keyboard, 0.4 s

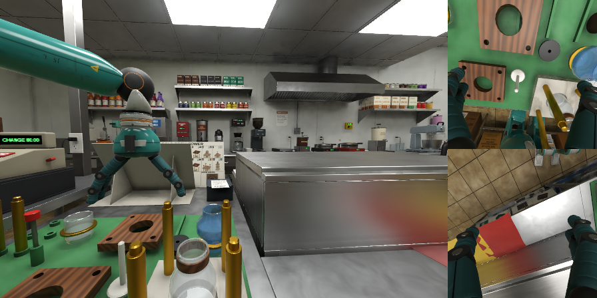R 391 -77 58, 0 100 0, -95 0 33, 126, tips 0 -75 146, 12 74 147, -12 74 147. L -184 124 320, 0 100 0, 99 0 14, 126, tips 0 88 137, 12 -86 139, -12 -87 139. Base. Head 19 4. Camera 283, 0 7 100, 100 0 0

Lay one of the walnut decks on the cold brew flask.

L> a21 f29 w38 e2
